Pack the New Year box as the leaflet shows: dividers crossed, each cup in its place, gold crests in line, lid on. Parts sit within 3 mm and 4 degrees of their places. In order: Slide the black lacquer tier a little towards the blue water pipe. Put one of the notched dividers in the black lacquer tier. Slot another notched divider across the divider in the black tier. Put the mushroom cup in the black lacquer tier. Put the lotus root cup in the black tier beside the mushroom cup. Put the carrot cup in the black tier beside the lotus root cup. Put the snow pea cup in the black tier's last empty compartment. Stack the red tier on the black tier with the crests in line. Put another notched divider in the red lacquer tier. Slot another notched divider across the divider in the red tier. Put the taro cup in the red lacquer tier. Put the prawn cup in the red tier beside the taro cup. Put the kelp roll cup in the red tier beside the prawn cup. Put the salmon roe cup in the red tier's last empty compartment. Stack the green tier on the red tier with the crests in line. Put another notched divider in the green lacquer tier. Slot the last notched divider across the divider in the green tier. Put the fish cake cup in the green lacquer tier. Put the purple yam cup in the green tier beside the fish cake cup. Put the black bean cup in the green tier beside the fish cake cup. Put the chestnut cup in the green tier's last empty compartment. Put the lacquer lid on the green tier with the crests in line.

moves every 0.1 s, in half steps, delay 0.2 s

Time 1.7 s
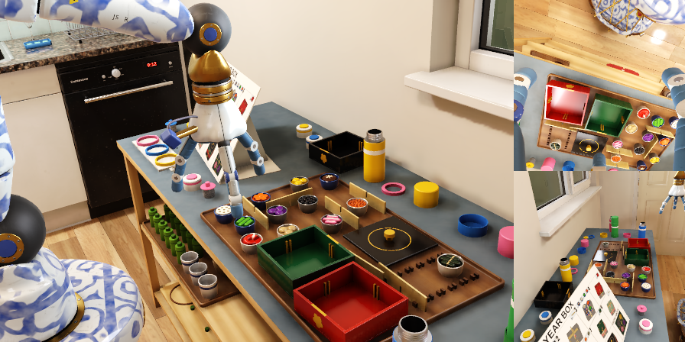C526 R478600447500600500472500596142t500418647i571541647m429541647e403516425

hold
R500494500
R500480500e500482500
R500464500e500464500
R500452500e500454500
R500448500e498456500
R500450500e498458500
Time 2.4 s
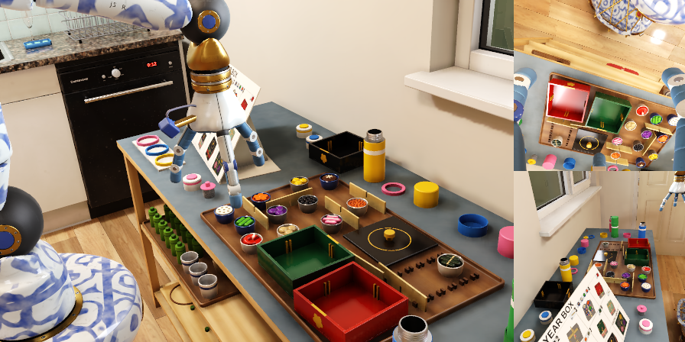C526 R478592447500600500472500596142t500418647i571541647m429541647e403510425

R500460500e500458500
R500474500e504460501
hold
hold
hold
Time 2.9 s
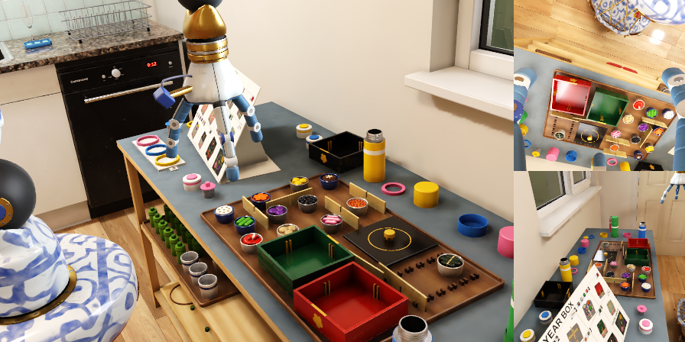C526 R478584448500600500472500596142t500418647i571541647m429541647e403500425

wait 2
Rt500499499i501501499m499501499
Rt500493496i507504496m493504496
Rt500483490i515509491m485509491
Rt500477484i521512485m479512485
Rt500480484i518510485m482510485
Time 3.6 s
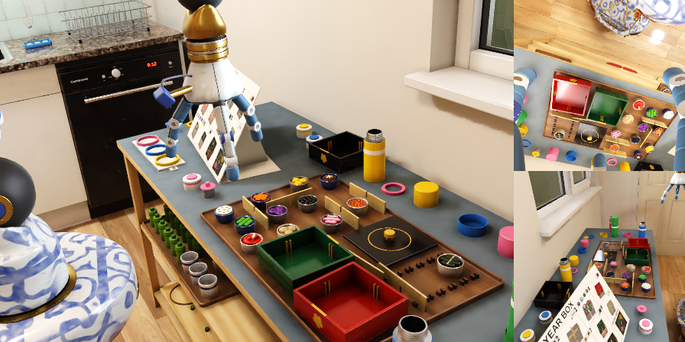C526 R478584447500600500472500596142t500414644i574543645m426543645e403500425

Rt500489490
hold
hold
hold
R514516514500512500500t500505504i495498503m505498503
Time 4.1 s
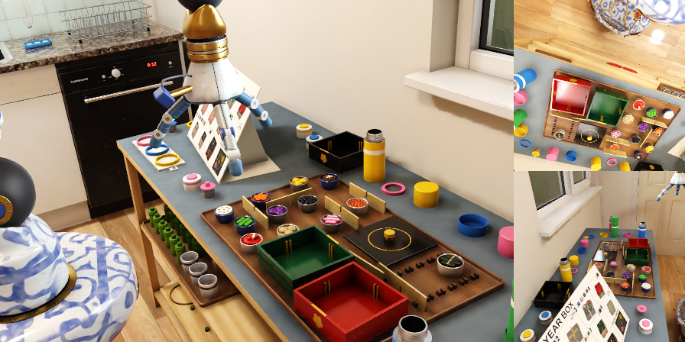C526 R478584447499600500472500596142t500391627i593553631m407554631e403500425

R530536532500526500500t500510508i490495507m510495507
R546554549500536500500t500512509i489494508m511494508
R551562557500542498500t500512510i490494508m510494508
R554566562500546498500t500511508i490494508m510494508
R556566562500546498500t500510507i490494507m510494507
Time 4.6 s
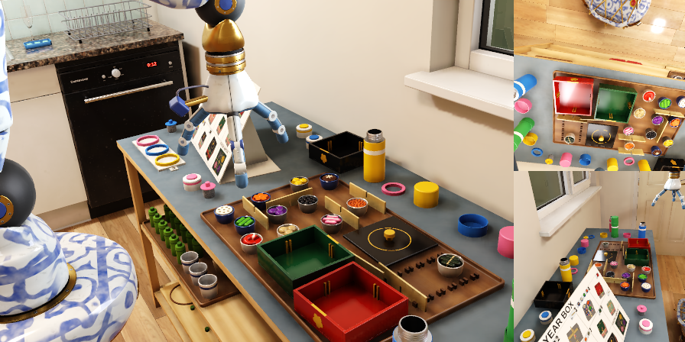C526 R486594456499600500495500600142t500403637i582548639m418548639e415502431

R556568562502548498500t500511507i489493506m511493506
R556568562502548498500t500509504i489494503m511494503
R556566562500546498500t500509503i491495502m509495502
R556566562500546498500t500507501i491495501m509495501
R556568562501546496500t500506500i490494500m510494500
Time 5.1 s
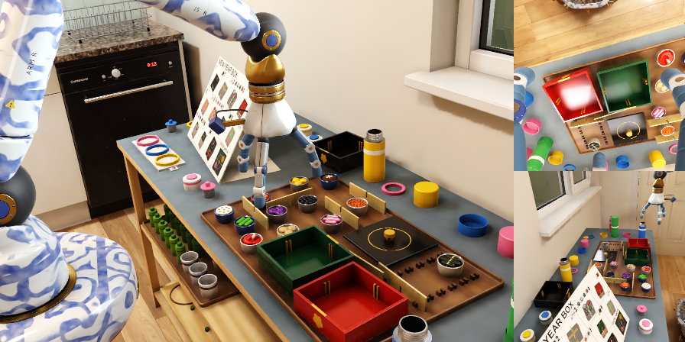C526 R501612472499600500537501593139t500420647i566538647m434538647e435511444

R553564558503546496500t500506500i490494500m510494500
R544552548502538498500t500509500i491494500m509494500
R533538537502528498500t500509500i490494500m510494500
R517520521500514498500t500509500i490494500m510494500
R505506507t500508500i490494500m510494500
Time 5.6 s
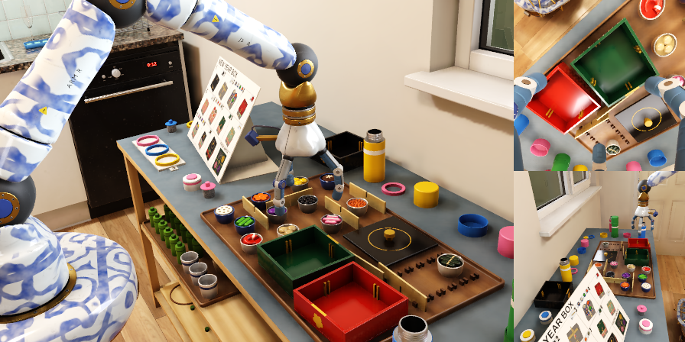C526 R513628486499600500568501573105t500434647i550529647m450529647e448525457

Rt500509500i490494500m510494500
Rt500509500i490494500m510494500
Rt500509500i490494500m510494500
Rt500509500i489494500m511494500
Rt500509500i489494500m511494500
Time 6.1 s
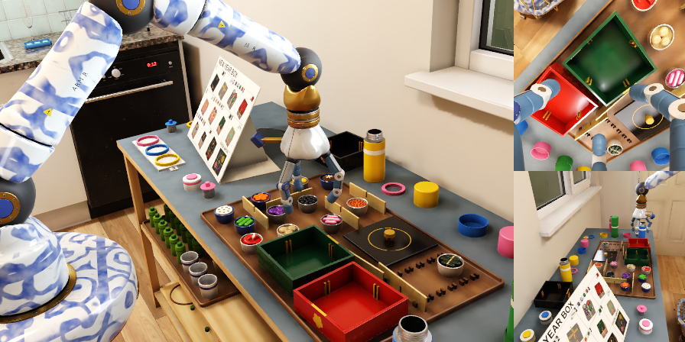C526 R514628487500600500569500573076t500446647i537521647m463521647e449526458

Rt500511500i489494500m511494500
Rt500512500i489494500m511494500
Rt500513500i490494500m510494500
Rt500513500i495497500m505497500
Rt500514499i496498499m504498499
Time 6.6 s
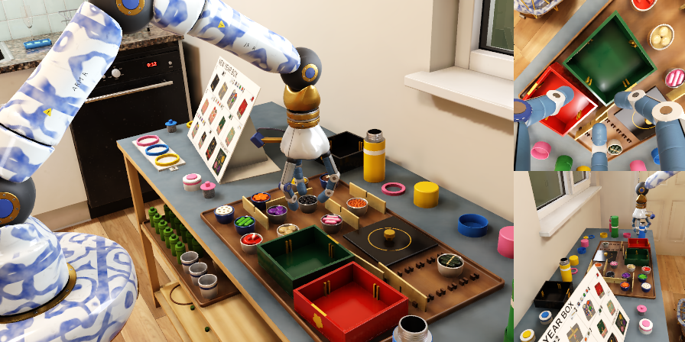C526 R514628487500600500569500573037t500466647i519511647m480511647e449526458

Rt500513499
Rt500507497i488493495m512493495
Rt500501500i499499500m501499500
Rt500502500i499499500m502499500 B501502501
Rt500511496i490494494m510494494 B505507502
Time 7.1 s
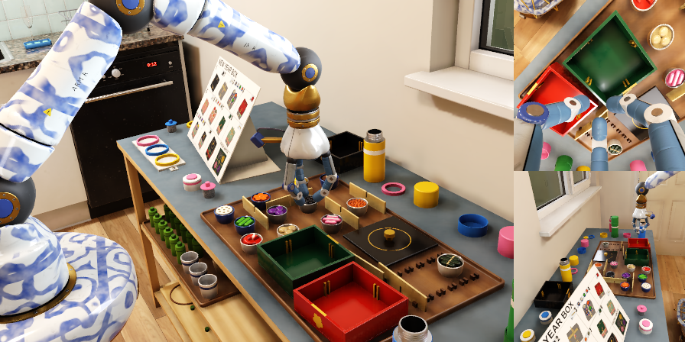C526 R514628487500600500569500573018t500479646i513507645m487507645e449526458

Rt500500501i503502501m497502501 B510515505
R502500502t500499501 B516524508
Rt500496503 B521532510
B525538512
B529544515
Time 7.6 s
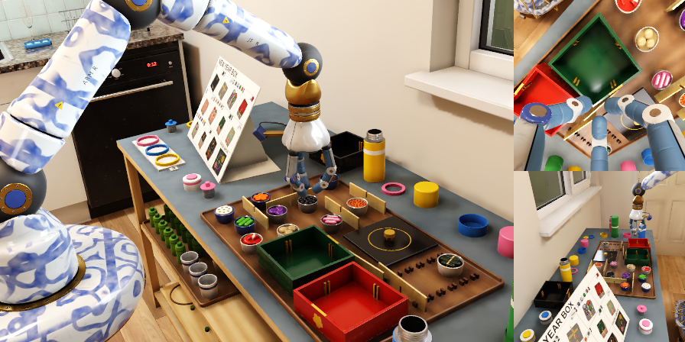C526 R515628500500600500567500574020t500481646i515509646m485509646e451526469

B532549517
B536555518
B537557518
B538559519
B538560520
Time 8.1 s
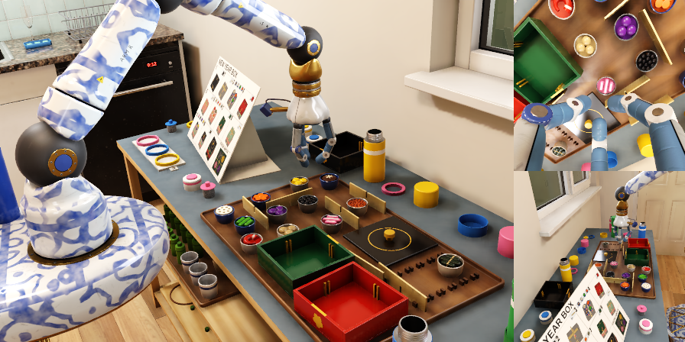C526 R520628543500600500562500579022t500481647i517510646m484510646e457526504

B539560520
B538558519
B536554518
B533551516
B529545515
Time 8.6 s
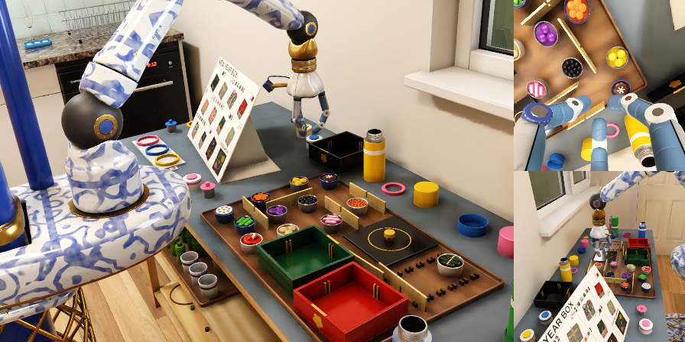C526 R520628582500600500557500582022t500481647i517510646m484510646e460526544

B526540513
B522533511
B517525508
B512517506
B506509503
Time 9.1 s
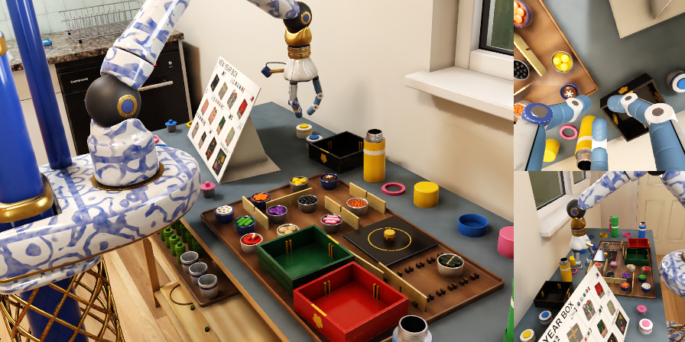C526 R520628611500600500553500585022t500481647i517510646m484510646e461526570

hold
hold
hold
hold
hold
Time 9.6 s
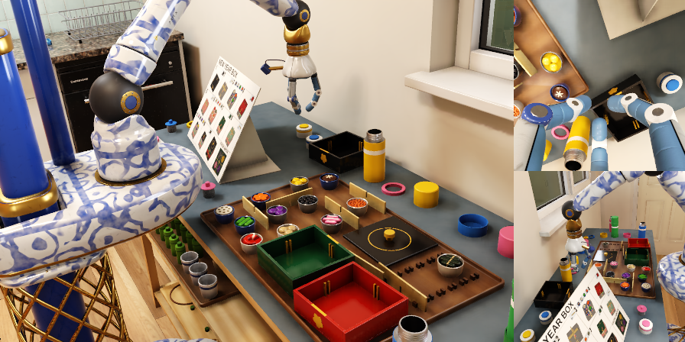C526 R519628614500600500553500585022t500481647i517510646m484510646e461526572

hold
R509510522500512500500
R518524545500526500500
R524546564500534500500
R527560569501538498500
R525572566501538498500
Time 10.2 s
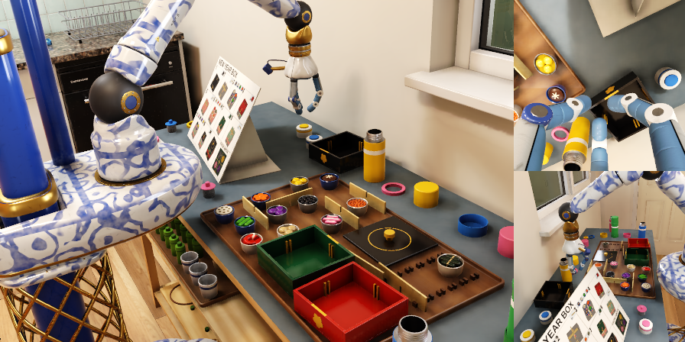C526 R522631620499600500562501578022t500481647i517510646m484510646e464533579

R523576561503534499500
R519568549503526499500
R513554534503518499500
R507530517503510499500
R502510505
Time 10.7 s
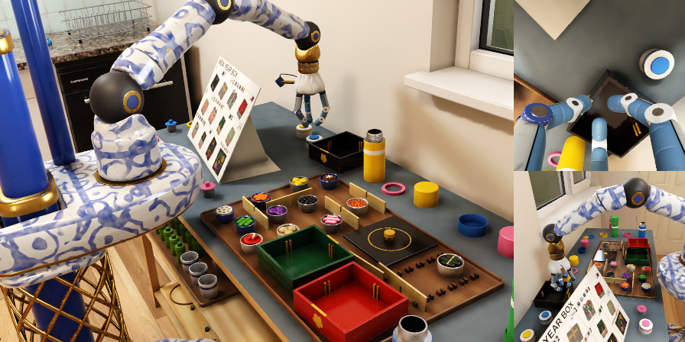C526 R528650636499600500583501556022t500481647i517510646m484510646e470554589

hold
R500498500500500500500
hold
hold
R510516484500502500500
R518532468
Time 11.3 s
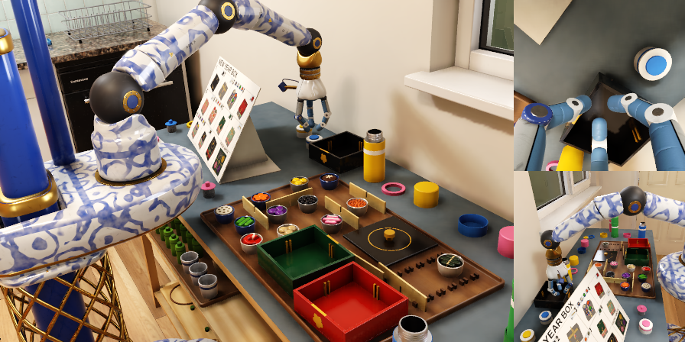C526 R528651637500600500584500555022t500481647i517510646m484510646e471555589

R520542462500504500500
R516542467
R509544480
R505542491
R501534498
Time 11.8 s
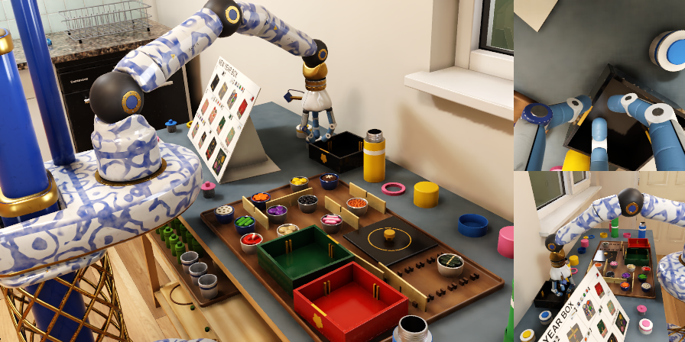C526 R532660629500600500585500553022t500481647i517510646m484510646e475559587

R500522500
R500510500
hold
hold
Rt500506499i496498500m504498500
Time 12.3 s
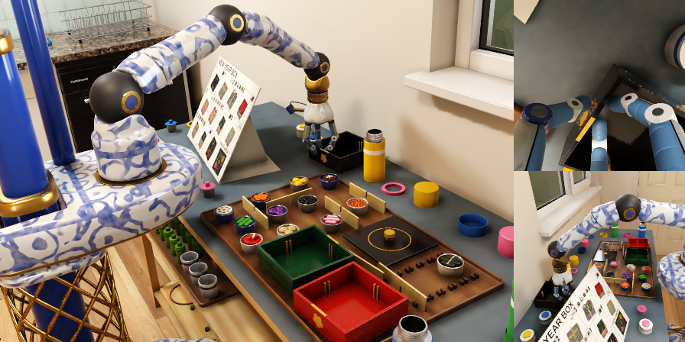C526 R532666629500600500585500553022t500481647i517510646m484510646e476562588

hold
Rt500505500i496498500m504498500
Rt500504500i496498500m504497500
R500500500t500499500i496498500m504497500
Ri496497500m504497500
Ri496497500m499500500
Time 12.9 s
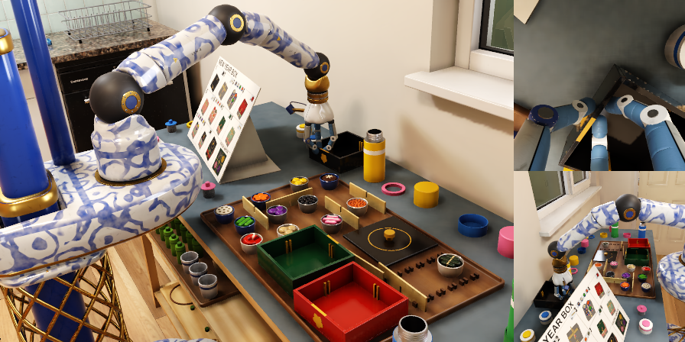C526 R532666629500600500585500553011t500487647i512507647m488507647e476562588

Ri496497500
Ri495497500
Ri497497499m501499499
Rt500506497i493495494m509495495
Rt500513494i487491490m516491491
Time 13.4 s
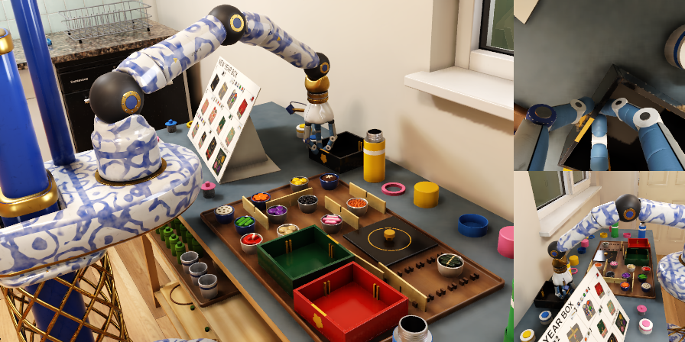C526 R532666629500600500585500553009t500485647i507505647m488507647e476562588

Rt500517491i483489486m519489487
Ri484489488m517490489
Rt500515492
hold
Ri483489487
hold
R495498502500502500500
R485498505500506500500
R478498507500508500500
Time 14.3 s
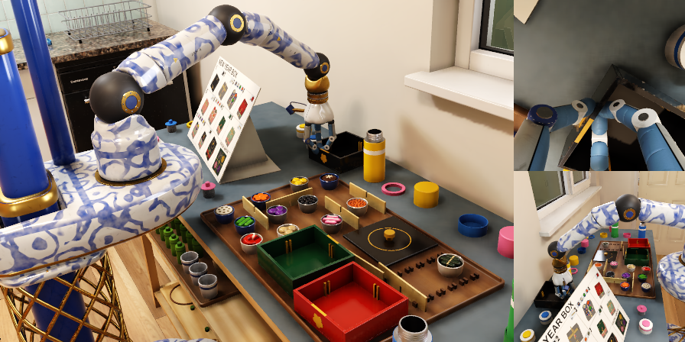C526 R532667629500600500585500553002t500487646i505503645m494504644e475562588

R476498507501508498500
R477498505501506498500
R475500500500504500500
R474498495
R476498489
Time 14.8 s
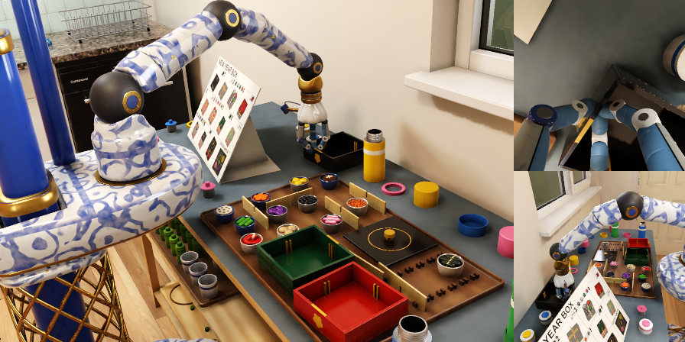C526 R526667631500600500588500547002t500487646i505503645m494504644e472558590

R478498490
R478498490
R481500493
R491498497
hold
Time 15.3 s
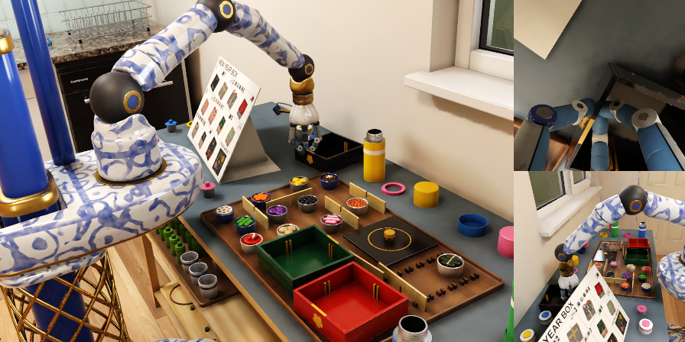C526 R521667628500600500588500547001t500487646i505503645m494504644e469553590

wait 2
Rt500507496i491495494m508495495
Rt500501500i499500500m501500500
Rt500499500i501500500m499500500
Rt500499500i501501500m499501500
Rt500498499i501501499m498501499
Rt500498499i502501499m498501499
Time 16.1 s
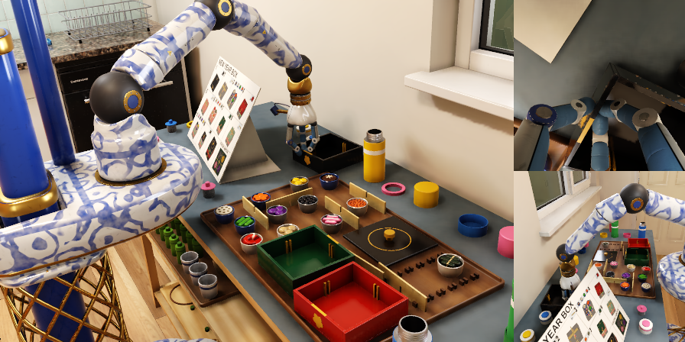C526 R520666628500600500588500547006t500484646i507505646m492506645e469553590

hold
Ri503501500m497501500
Rt500500501i506503501m496501502
Rt500501501m496502502
R500496500i504502501m497501502
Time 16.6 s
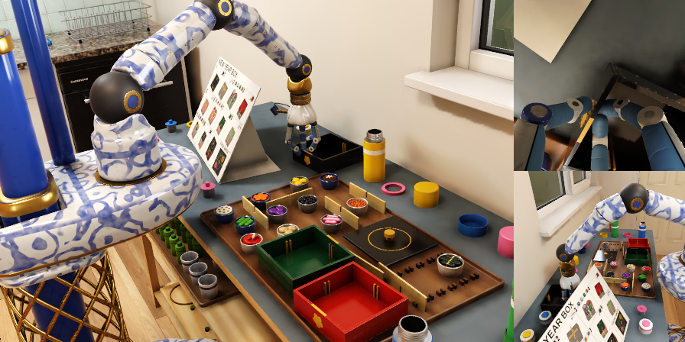C526 R520666628500600500588500547013t500483646i511507646m489507645e469553590

R500488500m498501501
R500472500
R501456498
R499448497m499500500
R498444499
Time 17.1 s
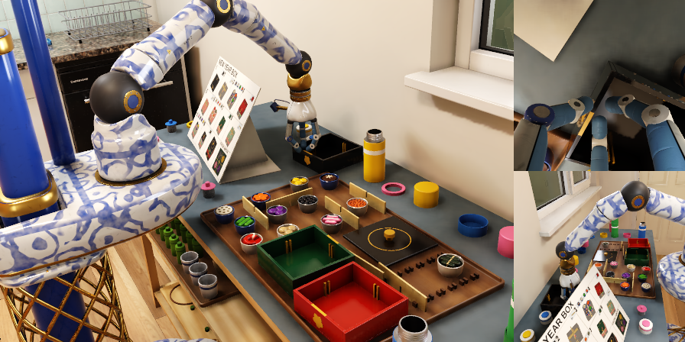C526 R520661628500600500588500547016t500484646i514508646m486508646e468550589

R500456500
R500478500
hold
hold
hold
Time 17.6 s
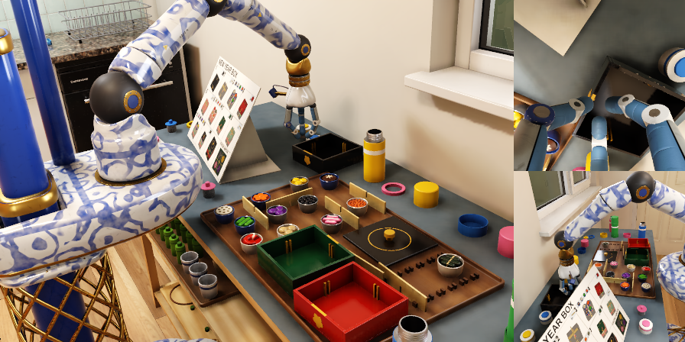C526 R520653628500600500588500547017t500484646i514508646m486508646e466545587

R517500470
R535502438500498500500
R545502414
R550502405500498500500
R552502400500496500500e534492459
R553502398
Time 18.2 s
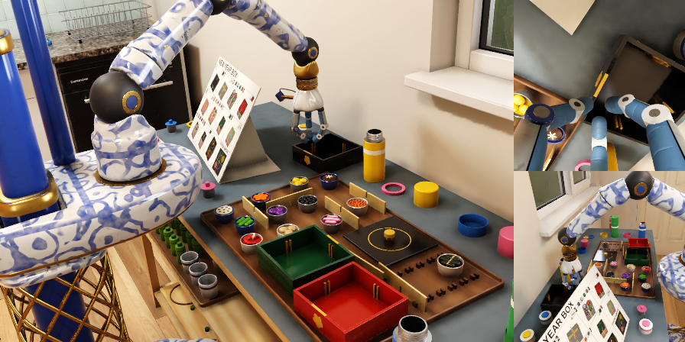C526 R527653615500600500588500548017t500484646i514508646m486508646e472542580

R553504398498496499500
R555504398
R554504400500498500500
R552502402500498500500
R545502414500496500500
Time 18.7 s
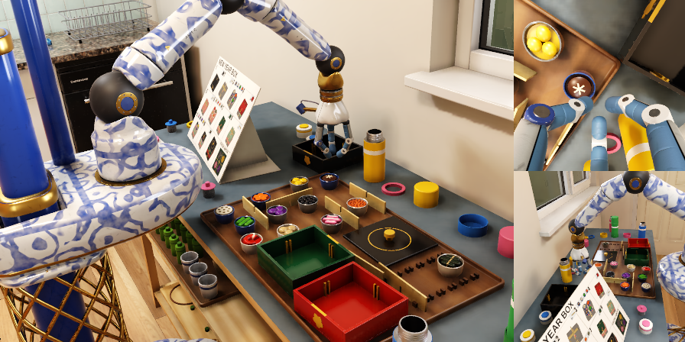C526 R541654589500600500586500551017t500484646i514508646m486508646e481542567

R533502435
R519500464
R507500487498500499500
hold
hold
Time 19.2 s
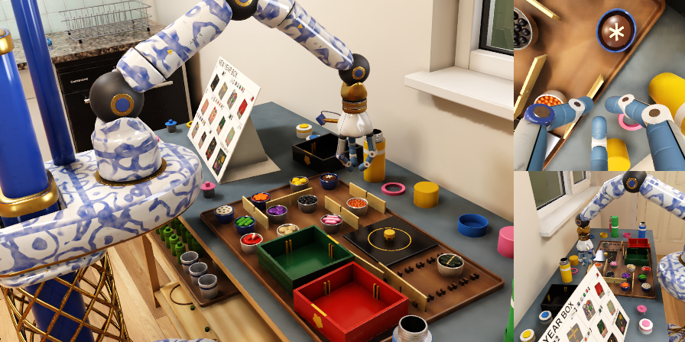C526 R550655572500600501585500552017t500484646i514508646m486508646e486543559

hold
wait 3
R498500499
hold
hold
hold
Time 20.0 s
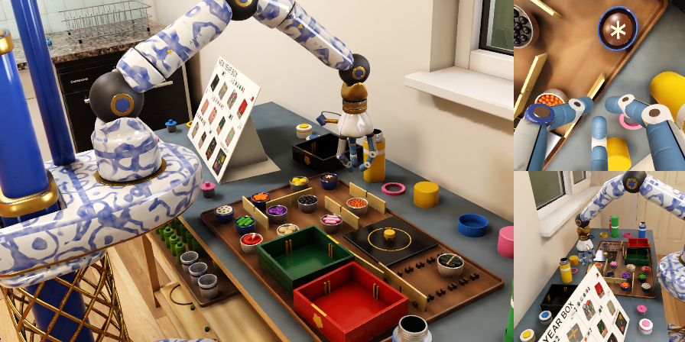C526 R550655572500600500585500552017t500484646i514508646m486508646e486543559

R506516489500502500500
R512534479500504500500
R512544477
R510544482500502500500
R505540491
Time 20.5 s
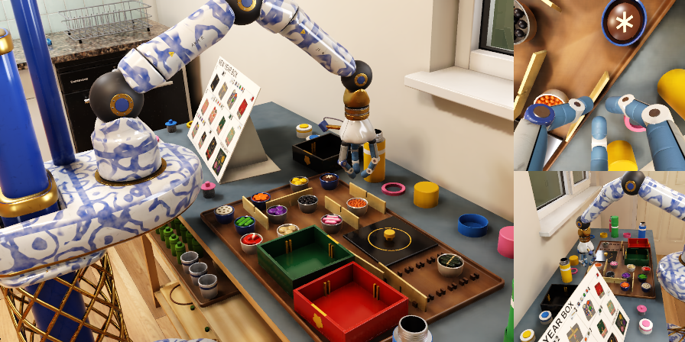C526 R552662568500600500586500551017t500484646i514508646m486508646e489547558

R501536496
R501528498
R501520498
R500510500
hold
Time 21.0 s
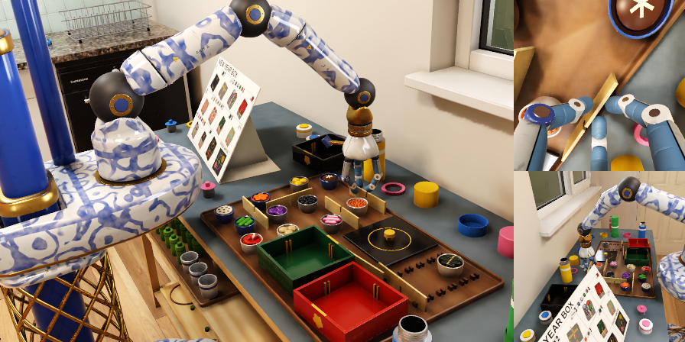C526 R553669567500600500586500550017t500484646i514508646m486508646e492553558

hold
Rt500503500i498499500m502499500
Rt500505500i497498500m504498500
Rt500505500i496498500m504498500
Rt500505500i496498500m504498500
Rt500503500i496498500m504498500
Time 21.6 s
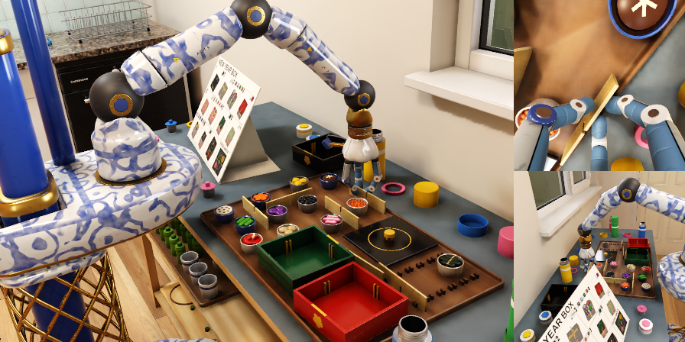C526 R552670567500600500586500550010t500488647i512507646m488507647e492553558

Rt500499500i496497500m500499500
Ri496497500
Ri495496499
Rt500506497i494496496m507496496
Rt500518491i482489486m520489487
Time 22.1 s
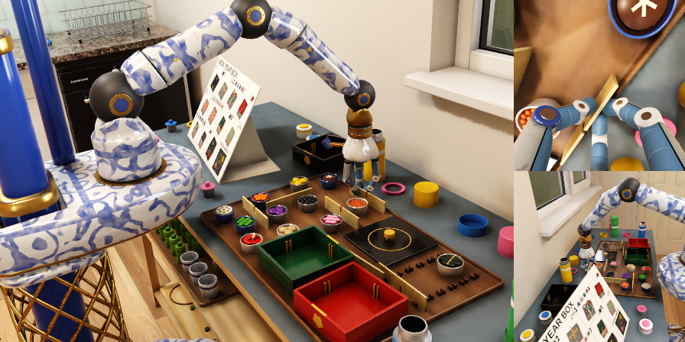C526 R552670567500600500586500550007t500487647i508505647m490506647e492553558

Rt500527483i472483474m530483475
Rt500528480i470481470m531482471
Rt500527481m530482472
hold
R500498500
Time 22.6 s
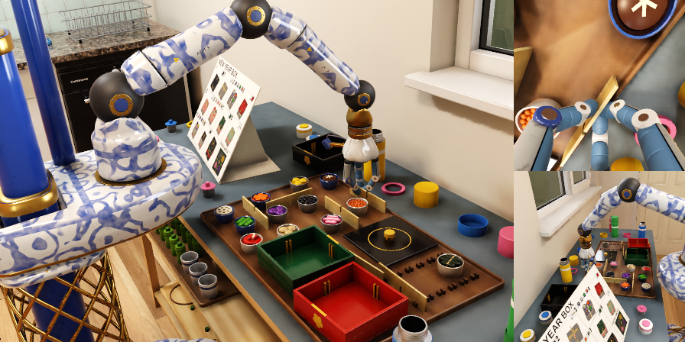C526 R552670567500600500586500550000t500491646i504504645m494504645e492553558

R500492500
R500482500
R500470500
R500458500
R501456498
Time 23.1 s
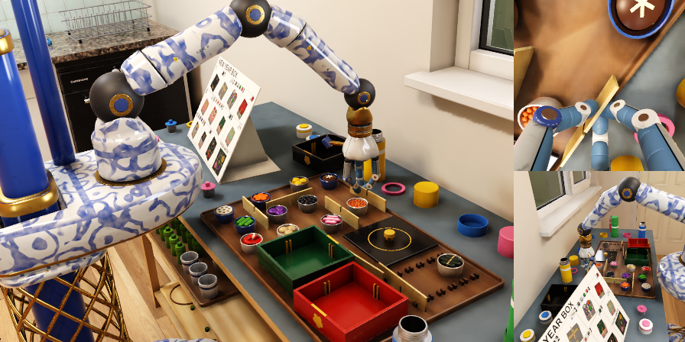C526 R552667567500600500586500550000t500491646i504504645m494504645e491551558

R501460498
R498474499
hold
hold
hold
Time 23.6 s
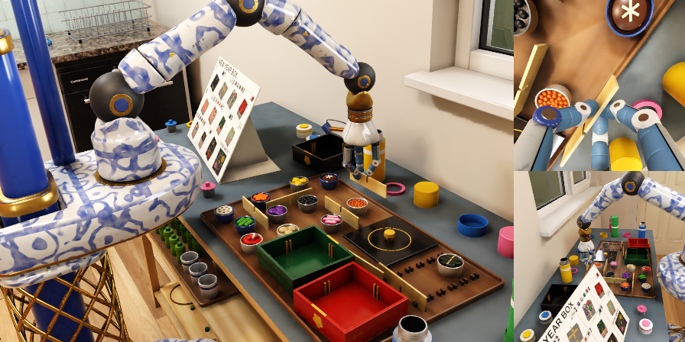C526 R552658567500600500586500550000t500491646i504504645m494504645e488546557

hold
R478492526
R457486555
R442480579
R441482589499498502500
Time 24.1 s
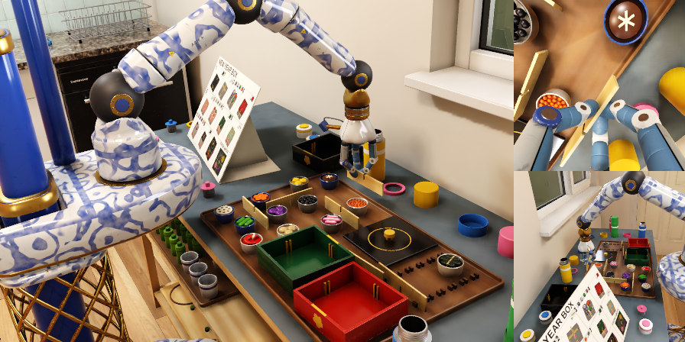C526 R548657573500600500586500550000t500491646i504504645m494504645e486543560

R444484599
R450488605499498502500
R459492611e467510558
R471494613500498500500e473522558
R480494616e479534554
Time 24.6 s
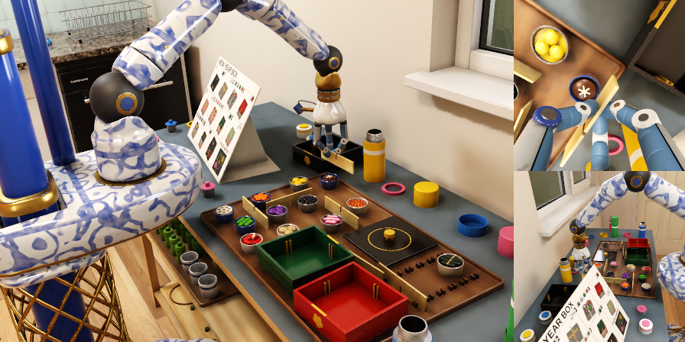C526 R534653602499600499586501552000t500491646i504504645m494504645e476541573

R491494616500498500500
R502500615
R510506611500498500500
R514514594
R513520572502498501500
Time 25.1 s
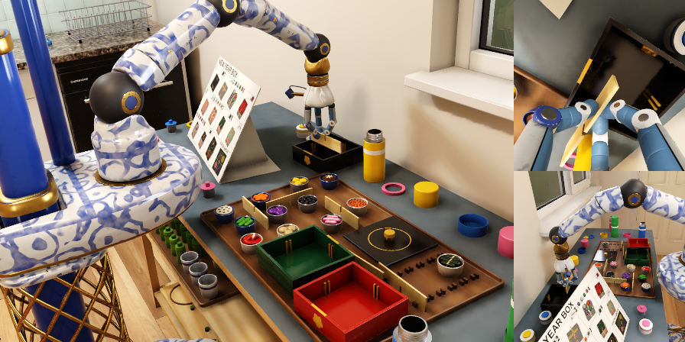C526 R533653629499600498585502553000t500491646i504504645m494504645e474556587

R509514539
hold
R502500501
R500500500
R500502500501500498500
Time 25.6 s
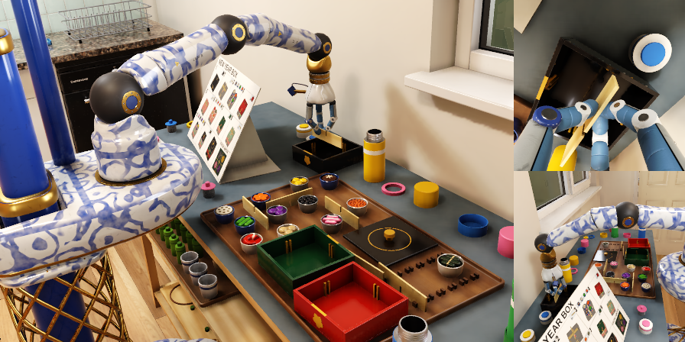C526 R535656638499600499584502554000t500491646i504504645m494504645e476569590

R501506498494498494500
R502514494489498490500
R501518498
R500516500
R499510504
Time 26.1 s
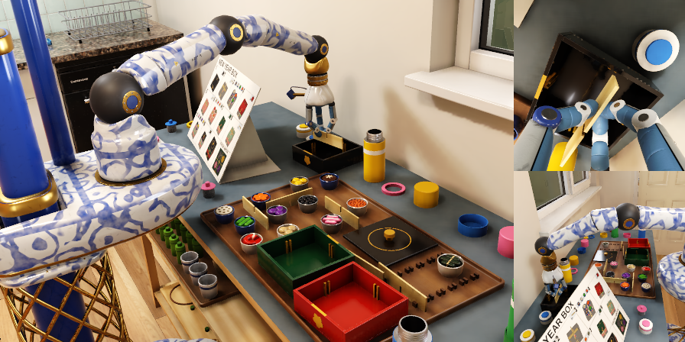C526 R535658638503600494584501554000t500491646i504504645m494504645e474570592

R496506505502500501500
R497506503507500505500
R501506496510500508500
hold
R501500498504500501500
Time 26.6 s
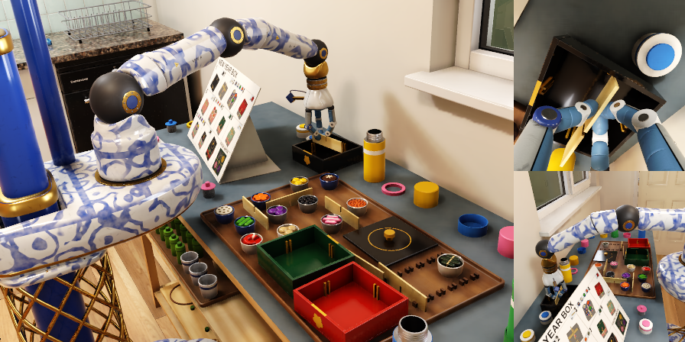C526 R535661638501600498584501554000t500491646i504504645m494504645e475571591

hold
hold
hold
hold
R500502500499500502500
R500504500499502504500
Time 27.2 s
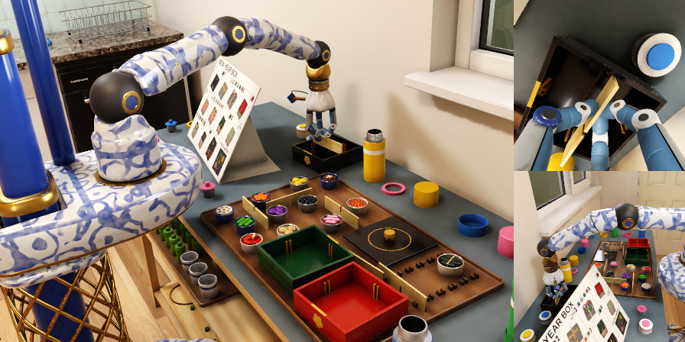C526 R535661638500600499584500554000t500491646i504504645m494504645e476570590

R500510500
R500516500
R500512500
hold
hold
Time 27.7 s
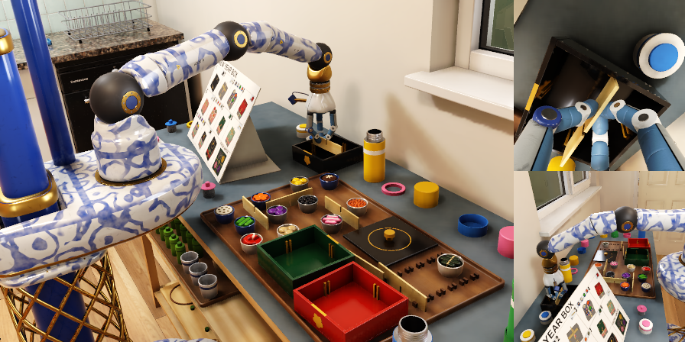C526 R535663638498600499584502554000t500491646i504504645m494504645e477574590

hold
R500512500
R501524498
R503530497
R503524497
